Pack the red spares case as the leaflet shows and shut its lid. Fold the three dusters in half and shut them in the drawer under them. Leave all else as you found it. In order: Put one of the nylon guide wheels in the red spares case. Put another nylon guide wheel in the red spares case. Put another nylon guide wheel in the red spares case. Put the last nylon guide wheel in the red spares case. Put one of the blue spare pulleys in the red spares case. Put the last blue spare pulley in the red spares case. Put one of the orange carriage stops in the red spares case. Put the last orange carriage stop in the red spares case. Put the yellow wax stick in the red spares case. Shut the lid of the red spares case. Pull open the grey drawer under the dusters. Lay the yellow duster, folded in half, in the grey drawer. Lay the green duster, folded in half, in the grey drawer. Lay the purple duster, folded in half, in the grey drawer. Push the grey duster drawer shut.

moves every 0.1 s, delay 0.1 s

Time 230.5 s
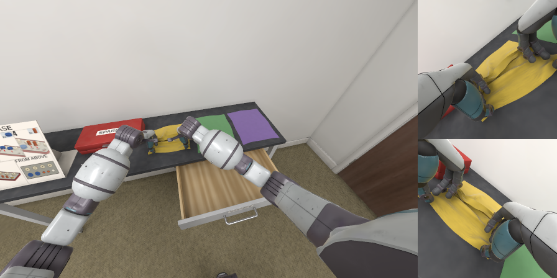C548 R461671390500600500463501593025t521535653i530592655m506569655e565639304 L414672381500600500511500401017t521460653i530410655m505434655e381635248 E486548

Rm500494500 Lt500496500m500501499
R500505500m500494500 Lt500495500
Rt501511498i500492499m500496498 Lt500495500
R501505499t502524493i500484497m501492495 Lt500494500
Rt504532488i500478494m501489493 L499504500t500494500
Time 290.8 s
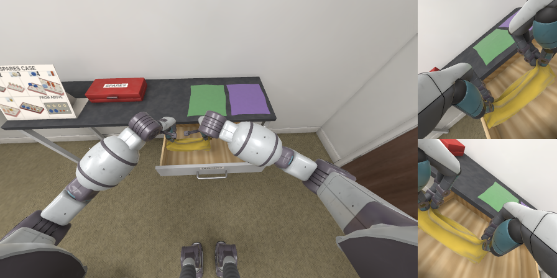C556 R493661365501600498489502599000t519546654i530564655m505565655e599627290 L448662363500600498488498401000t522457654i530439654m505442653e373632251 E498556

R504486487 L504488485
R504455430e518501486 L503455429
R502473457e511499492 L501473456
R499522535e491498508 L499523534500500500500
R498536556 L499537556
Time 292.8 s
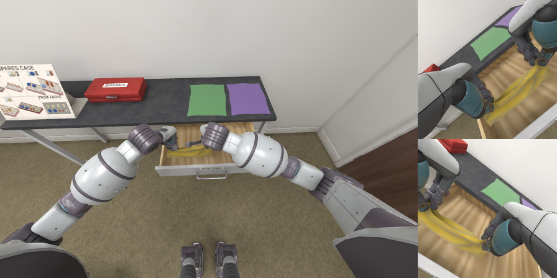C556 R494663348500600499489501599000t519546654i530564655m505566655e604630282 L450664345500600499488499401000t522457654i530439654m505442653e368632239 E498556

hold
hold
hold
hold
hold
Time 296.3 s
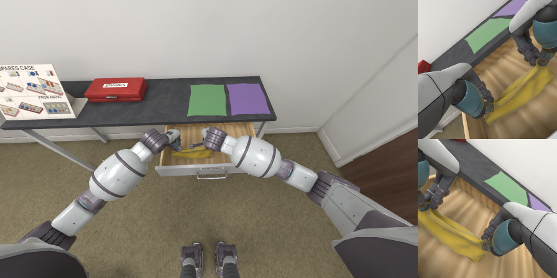C556 R495681358500600498489502599000t519546654i530564655m505566655e602632281 L451682355500600498488498401000t522457654i530439654m505442653e376637240 E498556

R500509515 L499509515
R500510514 L499509515
R500509515 L500509514
R500508515 L500508515
R499509514 L499509514
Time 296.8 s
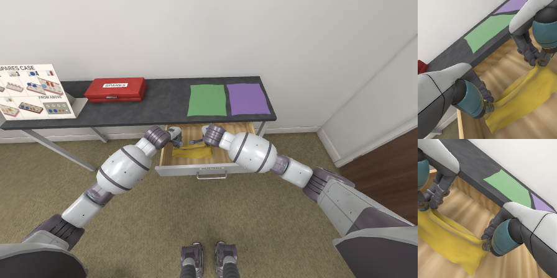C556 R495686366500600499489502599000t519546654i530564655m505566655e599632283 L450687363500600498488498401000t522457654i530439654m505442653e379639245 E498556

R499509514 L499509514e503499509
R499509515 L500509514
R500509515 L500509515
R500510513 L500510514
R500508512 L499508513
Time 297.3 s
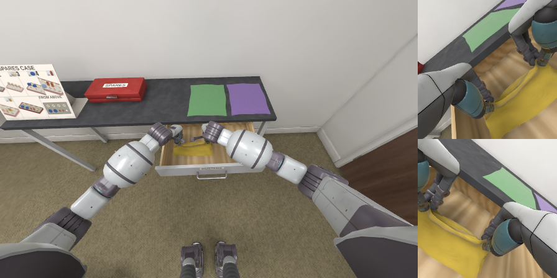C556 R494691374500600498489502599000t519546654i530564655m505566655e596633286 L450692371500600498488498401000t522457654i530439654m505442653e382639250 E498556

R499506510 L499507510
R499505508 L500505507
R500504505 L500503505
R501502503 L500502503
Re502498503
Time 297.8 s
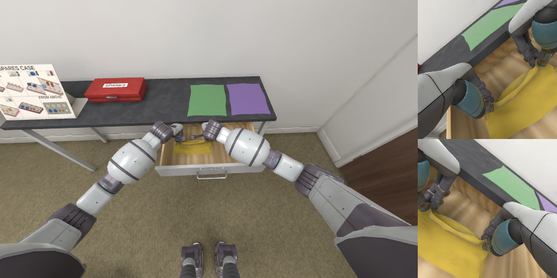C556 R494694377500600499489501599000t519546654i530564655m505566655e594633287 L450695375500600499489499401000t522457654i530439654m505442653e384639253 E498556

hold
hold
hold
hold
R500503499 L500502500
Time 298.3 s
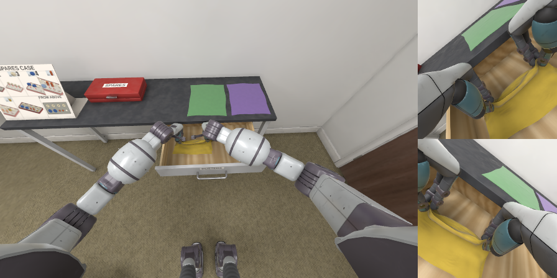C556 R494693377500600499489501599000t519546654i530564655m505566655e594632287 L450695375500600499489499401000t522457654i530439654m505442653e384639253 E498556

R500505499 L500505499
R500506498 L500507498
R500506497 L500506497
R500507496 L500506496
R500507495 L500506495
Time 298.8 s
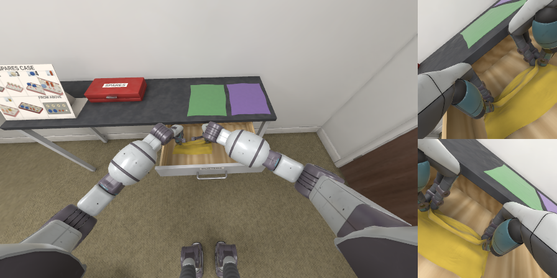C556 R494696376500600499489501599000t519546654i530564655m505566655e594633286 L450698373500600499489499401000t522457654i530439654m505442653e385640251 E498556

R501506494 L500506494
R501505494 L500505494
R501504495 L500504495
R500503496 L500503497
R500502498
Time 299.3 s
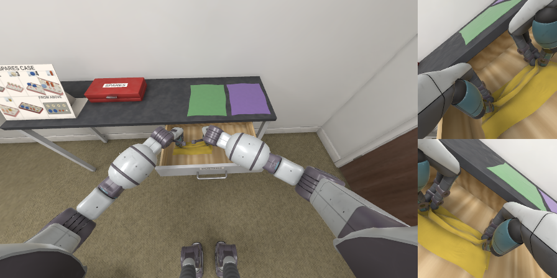C556 R494699373500600499489501599000t519546654i530564655m505566655e594634284 L450700371500600499489499401000t522457654i530439654m505442653e384641249 E498556

R500501500
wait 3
R500501500
L500502499
R500502500 L500503499
hold
hold
R500502501
hold
hold
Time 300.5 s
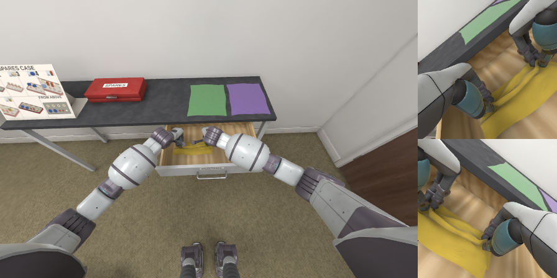C556 R494699373500600499489501599000t519546654i530564655m505565655e594634284 L450700371500600499489499401000t522457654i530439654m505442653e384641249 E498556

hold
Rt506533486i499480491m501490494 L499502501t503467487i498520491m502506496
R500501502t505516494i500496497m501502498 L499502502t501484494i499503498m500493500
R501501503t503490499i500518500m501513499 L499502503t500507499i500481501m500479502
R501501504t503477500i501525500m501519500 L500502503t499519500i500473501m500468502
R501501504t502474500i500523500m500525500 L500501503t499524501i500471499m501474501
R500500503t500484501i500515500m500516501 L500500503t499516501i500483499m501485500
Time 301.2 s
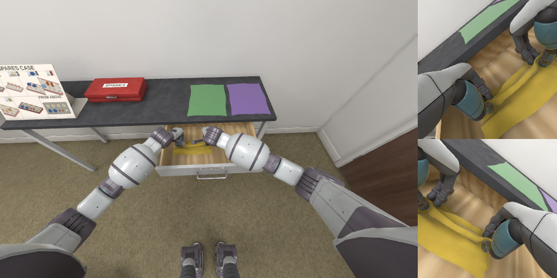C556 R494700374500600499489501599029t521533653i530583655m506581654e594634284 L450700371500600499489499401029t521467653i530418656m505417655e385641249 E498556

R500500503t500495500i500506500m500507500 L499500503t500505499
R500500503 L499500503i500499500
R500500503t500501500 L499500504t500499500
R500500503 L500500504i500501500
R500500503 L500501503
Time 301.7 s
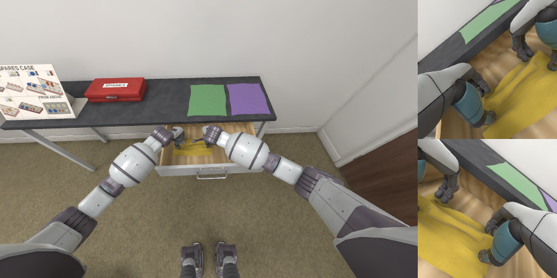C556 R495700376500600499489501599049t521523653i530592655m506592654e593634285 L449700374500600499489499401048t521476653i530407654m506408655e385641251 E498556

R500501503 L499502502
R500502503 L499503502
R500503503 L500503503
R501503503 L500503503
R501504503 L499504503m500499500
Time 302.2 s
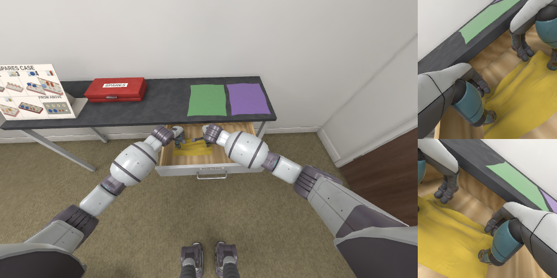C556 R495700378500600499489501599048t522524653i530592655m506591654e593634286 L449701375500600499489499401047t521476653i530408654m506409654e386641252 E498556

R501504503m499501501 L499504503
R501503503m499502501 L499504503
R500503503 L499503503m500497501
R500503502
Rm500503501
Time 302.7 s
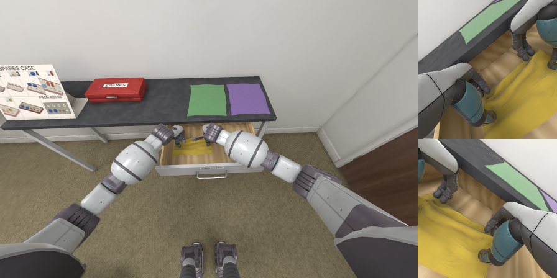C556 R495700380500600499489501599047t522523653i530591654m505591654e592634287 L449701377500600499489499401047t521476653i530408654m506409654e386641253 E498556

Lm500496501
Ri500502500 Li500499501
R500501501m500503501 L500502501
R500497500m500504501 L500497501
R500490500 L500491500
R500483500i500499500 L500483500
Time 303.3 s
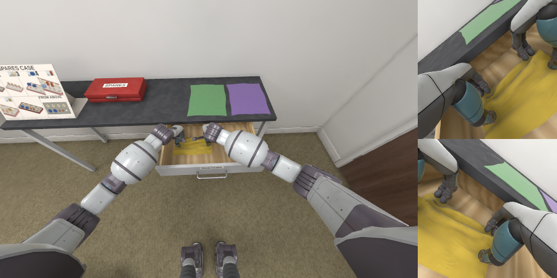C556 R495698379500600499489501599050t521523653i530593654m506594655e593633286 L449700376500600499489499401049t521476653i530408655m506406655e386640253 E498556

R500477499m500498500 L500476499m500501500
R501472497e507491506 L500472498m500502500
R502469498 L501469499
R502466501 L502466500
R502466501m500503500 L503465500i500500499m500497500
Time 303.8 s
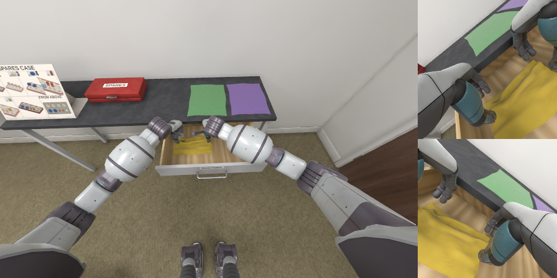C556 R495684378500600499489501599047t522524653i530592654m506590655e596630289 L449685376500600499489499401047t521476653i530407655m506410655e383638255 E498556

R502468500 L503468500
R503468500e507489509 L503469499e494492510
R503469499e507488510 L503469499
R504468501 L504468501
R506471505499498500500 L507470506
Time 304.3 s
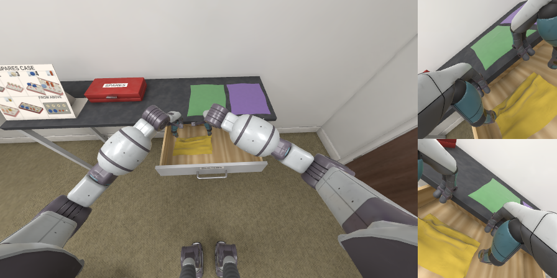C556 R497666378500600499489501599048t522524653i530592654m506593655e599625293 L451667376500600499489499401048t521476653i530408654m506407655e381634260 E498556

R509473510499496500500 L509473510499499500500
R510477511499496500500 L509478511
R508481510499497500500 L508482509500499500500
R505486507499498500500 L506486507
R503491504500498500500 L503491504
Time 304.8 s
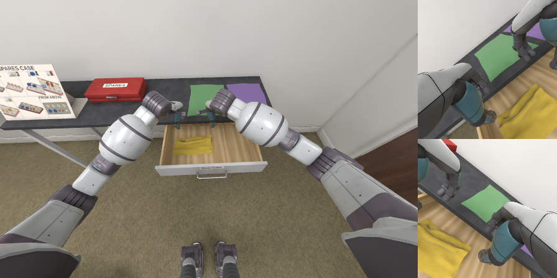C556 R501655383500600498483502598048t522524653i530592654m506593655e602619297 L455656380500600499490499401048t521476653i530408654m506407655e384632268 E498556

R502496502 L501495502
R501499500
hold
hold
R501500506 L501501505
R503501512 L503501512
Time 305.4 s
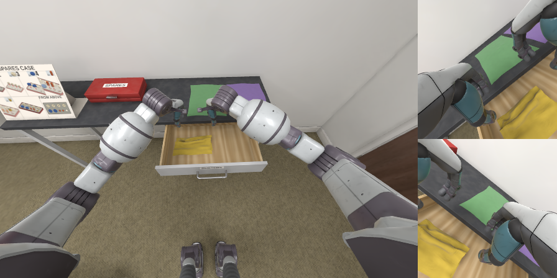C556 R502654383500600498482502598048t522524653i530592654m506593655e603618297 L456655381500600499490499401048t521476653i530408654m506407655e385632269 E498556

R505501519e499494507 L505501519
R507502524e498492509 L507501525
R509501531 L508501531
R509501535 L509501535
R510502536 L510502536
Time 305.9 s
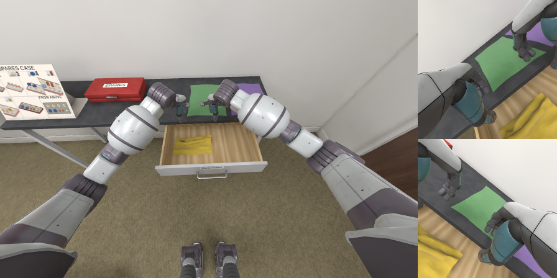C556 R505654396501600498482502598048t522524653i530592654m506593655e600615302 L459655394500600498490498401048t521476653i530408654m506407655e393630280 E498556

R511501537 L510501537
R511501537 L510501537500500501500
R510500537e490490514 L510501537
R510501537e490489514 L510501537
R511501537e488490513 L509501537
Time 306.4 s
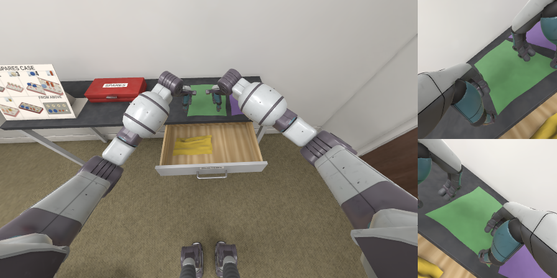C556 R510655416500600497482503598048t522524653i530592654m506593655e595610310 L464656414500600497490497401048t521476653i530408654m506407655e406625295 E498556

R510502536e486491513 L509502537
R510503537e485490514 L510503537
R509509535e483492513 L509509536
R508512534e481493512 L507512535
R507514530e481494510 L505514530
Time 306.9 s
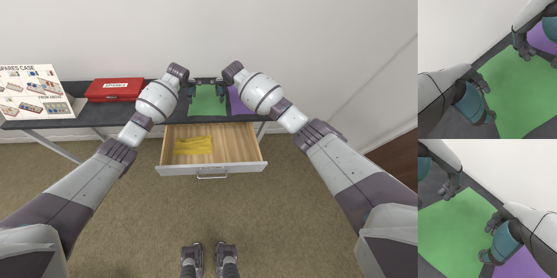C556 R516657435500600497482503598048t521524653i530592654m506593655e585604317 L469659434500600497490497401048t521476653i530407654m506407655e419616308 E498556

R505512525e482494509 L505512525
R504509518 L504509518
R503506512 L502506513
R501504506 L501503506
L500501502
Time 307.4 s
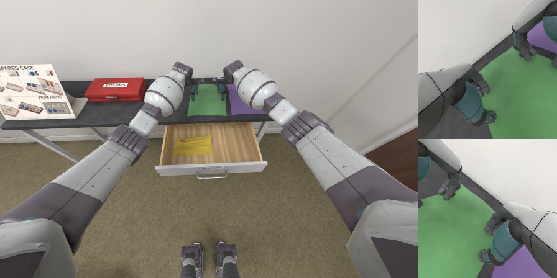C556 R518663446500600497482502598048t521524653i530592654m506593655e578602321 L471664444500600497490497401048t521476653i530407654m506407655e427611313 E498556

hold
hold
R500502500 L500502501
R500504500501501500500 L499504502
R500506500 L499505504501500500500
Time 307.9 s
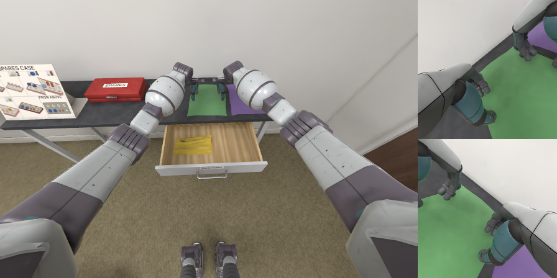C556 R518663447500600498482502598048t521524653i530592654m506593655e578602321 L471664445500600498490498400048t521476653i530407654m506407655e427611313 E498556

R500507500501500500500 L499506505
R499506500 L499507504
R499507500 L499508502
R500506500 L500506501
R500504500 L500505501
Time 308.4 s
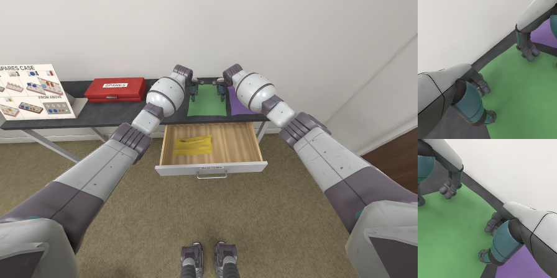C556 R518667446500600499482501598048t521524653i530592654m506593655e577604320 L470668447500600499490499400048t521476653i530407654m506407655e429611314 E498556

hold
hold
hold
hold
R500501500 L500501500
R500503500 L500503500
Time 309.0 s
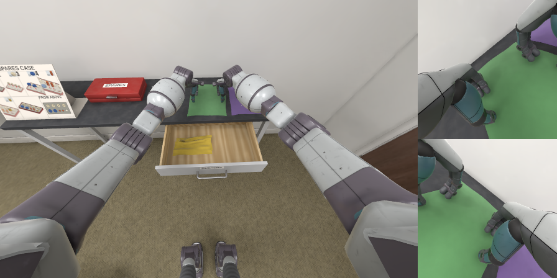C556 R518667447500600499482501598048t521524653i530592654m506593655e577604320 L470669447500600499490499400048t521476653i530407654m506408654e429611314 E498556

R500504500 L500504500
R500504500 L500505499
R500505500 L500506499
L500506500
R500505500
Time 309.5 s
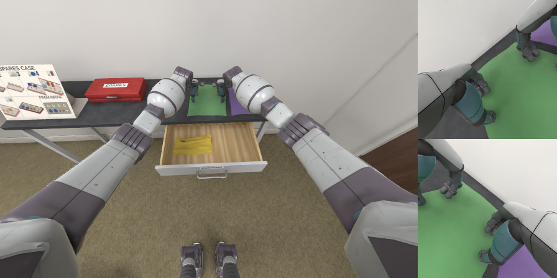C556 R518668447500600500482500598049t521524653i530592654m506593655e576604321 L470669448500600500490500400048t521476653i530407654m506407654e429611315 E498556

Rm500499500 Lt501501500i500501501
hold
hold
Rt500504500i500497500m500496500 Lt500496500i500503500m500503500
Rt500505500i500496500m500495500 Lt500495500i500506500m500505500
Rm500495500 L500505500
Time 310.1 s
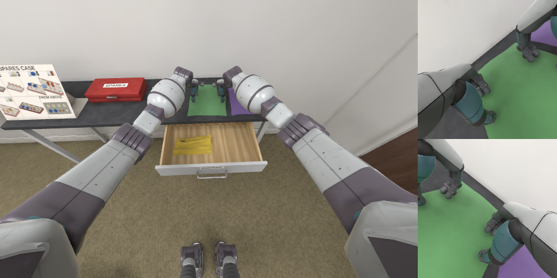C556 R518668447500600500482500598047t521525653i529592655m506591655e577604321 L470669448500600500490500400046t521476653i530408655m506410654e429611314 E498556

Rt500506500i500495500m500494500 Lt500494500i500507500m500505500
Ri500495500m500494500 Lt500495500i500503499m500505500
Rt500506500i500495500 Lt500495500m500505500
R501504500t500507499i500494500m500493499 Lt500495500m500505500
Ri500495500 Lt500495500m500505500
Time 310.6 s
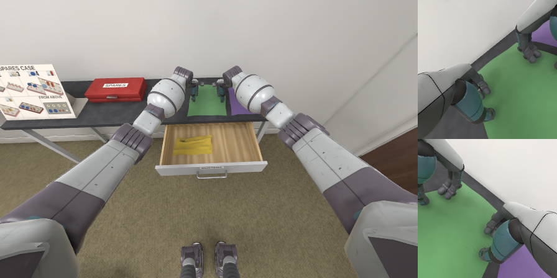C556 R518668447500600500482500598037t521528654i529586655m506586655e577604321 L470669447500600500490500400034t521469653i530412654m506417655e429611314 E498556

R501505501t500507500i500494500m500494500 Lt500495500m500505500
Rt500504500i500493500m500494500 Lt500494500m500505500
Rt500504500i500493500m500495500 L499506500t500498499m500506499
Rt500505500i500498499m500494500 Lm500506499
R501506499m500494500 Lm500506500
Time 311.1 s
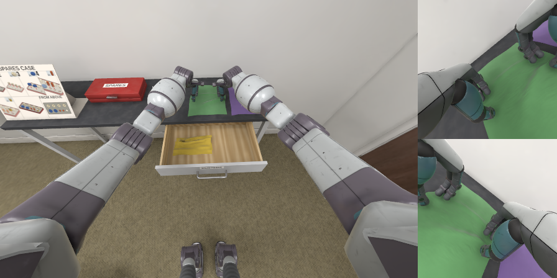C556 R518668447500600501482499598023t521537653i529583656m506577655e577604320 L470669447500600499490499400030t521468654i530412654m506422655e429611315 E498556

Rt500505500m500494500 L499505501
R501506499t500505500m500494500 L499505500t501492499i500503500m500502499
Rt500505500m500494500 L499506499t502481495i500511498m500505497
Rt500506500m500494500 Lt503470490i500519495m500509495
R501505501t500507499m500493499 Lt503473490i500520494m500510496
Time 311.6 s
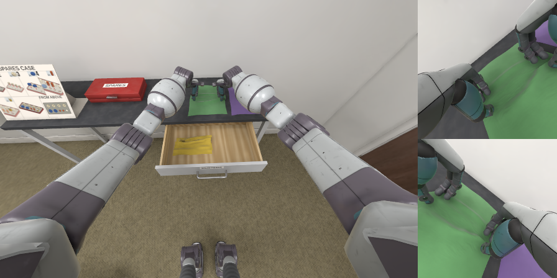C556 R518668447500600500482500598015t521540654i529582655m505570656e577604321 L470670447500600500490500400004t523450649i530421653m506429652e429611314 E498556

Rt500508499m500493499 Li500514496m500507498
Rt500509499m500493499 Lt501492497i500508498m500505499
L500504501t501492498i500509498
Rt501510498 L500505501t501491497i500510497m501505499
Rt500510498 Lt501489496i499511496m501505499
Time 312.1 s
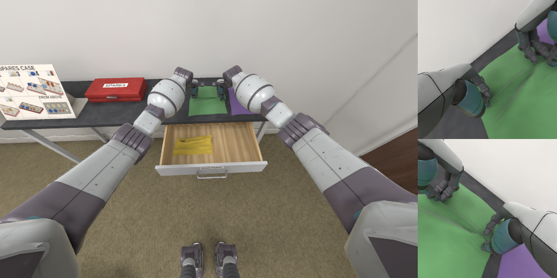C556 R518668447500600499482501598007t521545655i529582654m505562655e576604321 L470670447500600499490499400000t523440646i530428652m506437650e429611314 E498556

Rt500509499 L500506500t501488495i499512496m500505499
R501506501t501509497i500496499m501496498 L500507500t502488495m500504499
Rt502522492i500487497m501492496 Li500513496m500504499
Rt504533485i500481494m501489494 Lt502487495m501504499
Rt504532485i500483494m501489494 Li499514495
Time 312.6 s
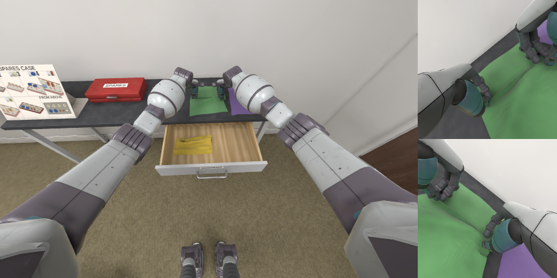C556 R518668447500600500482500598000t523559650i530572652m505559654e576604321 L470670447500600500490500400000t523440647i530429652m506439651e429611314 E498556

Rt502522489 Lt502486494i499514495m500505498
hold
Lt502485494
Lt502485493i499515494m501505498
hold
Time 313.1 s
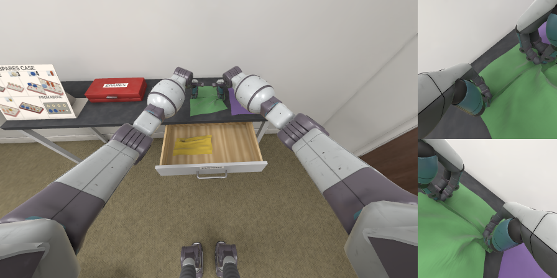C556 R518668447500600500482500598000t522562649i530573653m506553651e576605320 L470670447500600500490500400000t522440648i530429652m506440651e429611314 E498556

Rt503518491i499487496m500498499 L499507500t502486494i500514495m501504498
R501503501t501502498i499497499m500509502 L499506500t501501500i500504499m499493501
R501502501500501500500t499475504i500511501m499530506 L499505500500499501500t499524505i500488502m499476503
R502500501t500466504i500519501m499538506 L500503500500498501500t499532506i500482502m499470503
R502498500500502500500i500521502m499526503 L499501500500498501500t499530505i500479502m500477502
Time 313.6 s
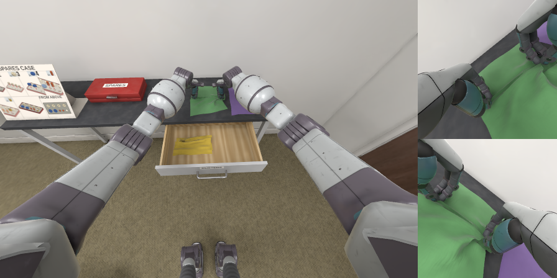C556 R518668447500600500483500599014t522545652i530582653m505575654e577605320 L470669447500600500492500400014t522456652i530422653m506422653e429612313 E498556

R501498500t499471500m501519499 L499500500500498500500t499526501i500479501m500480501
R500498500501501500500t499487500i500503501m501513498 L500500500501498500500t499520500m500488500
R500497500501501500500t500495500i500499500m501512499 L500499500t500516499m500493500
R500499499500501500500t500502500m500504500 L500498499i500501500m500501500
Rm500497501 Lt500494500i500501500m500501500
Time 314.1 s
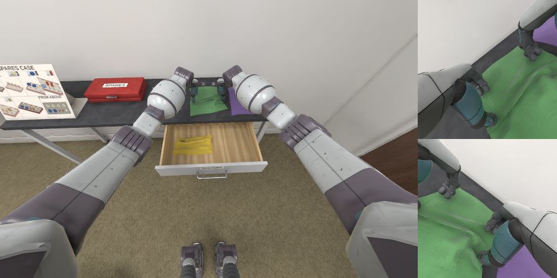C556 R518666446500600501485499599055t521521653i530593655m506599654e578605319 L470668447500600501494501400062t521485653i530402654m506403654e428612313 E498556

Rt500505500i500498500m500500501 Lt501480499i500507500m500503500
Rt501510499i500494499m500499500 Lt500496501i500501500
Rt501516498i500490499m500498499 Lt500501500m500501500
Rt501514498m500496499 Lt500505501i500501500m500501500
Rt499491501i500506501m500497501 Li500502500m500501500
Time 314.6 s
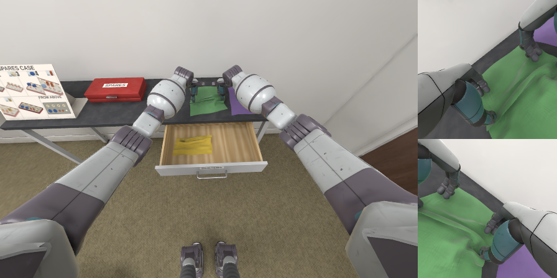C556 R518666446500600501485499599033t522536651i530584654m506595654e578605319 L470668447500600501494501400052t521478653i530405654m506406654e428612312 E498556

Rt499486502i500509501m500499501
hold
hold
hold
hold
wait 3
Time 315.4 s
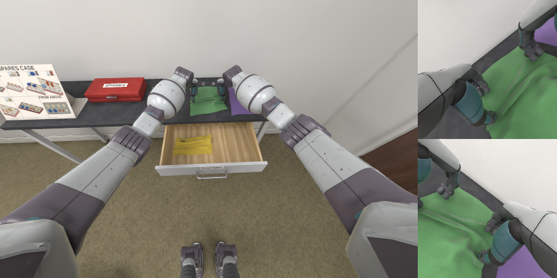C556 R518666446500600501485499599050t521523653i530593655m506593655e578605319 L470668447500600501494501400050t522478654i530407654m506406654e428612312 E498556

hold
L501501500
hold
L500501500
hold
Rt500502500i500499500m500499500 Lt500499500
R500499499t500505500i500496500m500496500 L500498500t500495500i500504500m500504500
R500496499t500509500i500492500m500492500 L500495500t500492500i500507500m500507500
R501492500t500511500i500490500m500490500 L500490499t500490500i500510500m500510500
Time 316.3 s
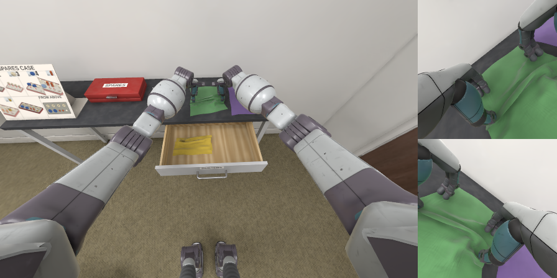C556 R518666446500600501485499599045t521526653i530591655m506591655e578605319 L470668447500600501494501400046t522475654i530409654m506409654e428612312 E498556

R500489500t500511500i500489500m500489500 L500487499t500489500i500511500m500511500
R500489497t500511500i500489500m500489500 L500488495t500489500i500511500m500511500
R500490494t500501499i500498499m500499499 L501491488t500496500i500504500m500503500
R501494489t501514496i500490497m500495498 L501497482499500500500t500491497i500506498m500503499
R500497485t500501500i500497500m500497500 L502498480t499499500i500502500m500502500
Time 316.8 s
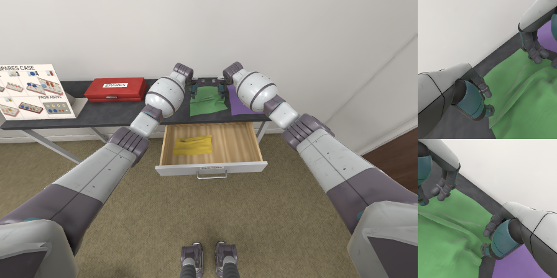C556 R518661444500600501485499599019t522539653i530578654m506579654e582605318 L470663443500600501494501400019t522462654i530423654m506422654e424615310 E498556

R501500482t500501501i500498501 L502500478t499497500i500503500m500504500
R501501482m500500501 L502500477m500504501
R500500482t501511497i500493498m500496499 L502501478t501491497i500505498m500503499
R500500482t500501500i500499500m500498500 L503501478t500501500i500499500m500501500
R500501482t500506498i500496499m500497499e513503492 L502501478t500499500i500499501m500501500e488509487
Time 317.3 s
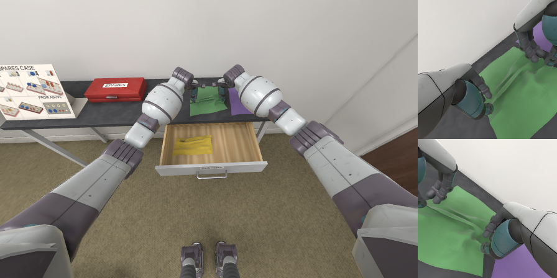C556 R518660435500600501486499599005t522547652i530571653m506573654e589609313 L472662431500600501494501400006t522454652i530428653m506427654e419623302 E498556

R500502483t499494501i500503501m500501500 L501500478t501492498i500505499m500504499
R501505485t499496501 L502503480t502480493i500513496m500507497
R500510487m500501501 L502507481t500503501i500499500m500499500
R501513491t500499501 L502510485i500495502
R501513495 L501512490
